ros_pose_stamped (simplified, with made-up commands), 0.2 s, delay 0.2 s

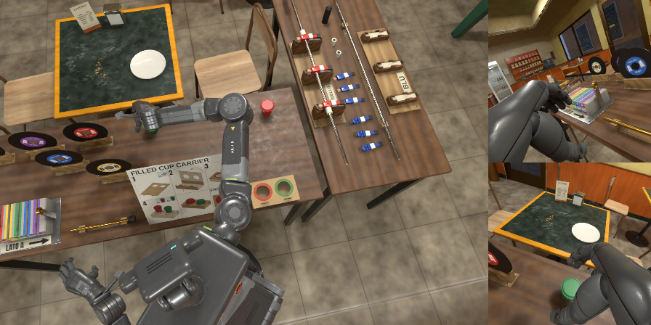R 568 -402 211, 33 28 -90, 64 -77 0, 79, tips 15 0 124, 23 94 125, 6 94 125, -10 40 67, -21 39 60. L 414 148 170, 59 -24 -77, -80 -17 -57, 66, tips 14 -6 124, 21 -87 125, 4 -87 125, -12 -88 122, -27 -90 109. Base. Camera -109 -72 1357, 17 -31 -93, -87 -49 1
right_pose: {position: {x: 0.5676, y: -0.4018, z: 0.2114}, orientation: {x: -0.916, y: -0.334, z: -0.208, w: 0.075}}
right_gripper: {position: 0.0795}
right_thumb: {thumb_x: 0.0149, thumb_y: -0.0003, thumb_z: 0.1244}
right_index: {index_x: 0.0233, index_y: 0.0943, index_z: 0.1253}
right_middle: {middle_x: 0.0061, middle_y: 0.0940, middle_z: 0.1251}
right_ring: {ring_x: -0.0100, ring_y: 0.0404, ring_z: 0.0665}
right_little: {little_x: -0.0210, little_y: 0.0395, little_z: 0.0599}
left_pose: {position: {x: 0.4143, y: 0.1482, z: 0.1699}, orientation: {x: -0.695, y: 0.633, z: -0.321, w: 0.117}}
left_gripper: {position: 0.0662}
left_thumb: {thumb_x: 0.0145, thumb_y: -0.0061, thumb_z: 0.1242}
left_index: {index_x: 0.0208, index_y: -0.0874, index_z: 0.1251}
left_middle: {middle_x: 0.0041, middle_y: -0.0871, middle_z: 0.1250}
left_ring: {ring_x: -0.0122, ring_y: -0.0875, ring_z: 0.1218}
left_little: {little_x: -0.0273, little_y: -0.0896, little_z: 0.1090}
base: {forward: 0.0000, left: 0.0000, turn_left: 0.000}

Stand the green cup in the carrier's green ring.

right_pose: {position: {x: 0.5761, y: -0.4637, z: 0.1366}, orientation: {x: -0.917, y: -0.330, z: -0.210, w: 0.075}}
right_gripper: {position: 0.0798}
right_thumb: {thumb_x: 0.0150, thumb_y: -0.0003, thumb_z: 0.1243}
right_index: {index_x: 0.0233, index_y: 0.0945, index_z: 0.1253}
right_middle: {middle_x: 0.0061, middle_y: 0.0934, middle_z: 0.1251}
right_ring: {ring_x: -0.0101, ring_y: 0.0404, ring_z: 0.0668}
right_little: {little_x: -0.0207, little_y: 0.0395, little_z: 0.0595}
left_pose: {position: {x: 0.4139, y: 0.1462, z: 0.1703}, orientation: {x: -0.695, y: 0.633, z: -0.321, w: 0.118}}
left_gripper: {position: 0.0665}
left_thumb: {thumb_x: 0.0146, thumb_y: -0.0059, thumb_z: 0.1242}
left_index: {index_x: 0.0207, index_y: -0.0876, index_z: 0.1251}
left_middle: {middle_x: 0.0041, middle_y: -0.0873, middle_z: 0.1250}
left_ring: {ring_x: -0.0122, ring_y: -0.0877, ring_z: 0.1218}
left_little: {little_x: -0.0273, little_y: -0.0895, little_z: 0.1090}
base: {forward: 0.0000, left: 0.0001, turn_left: 0.000}
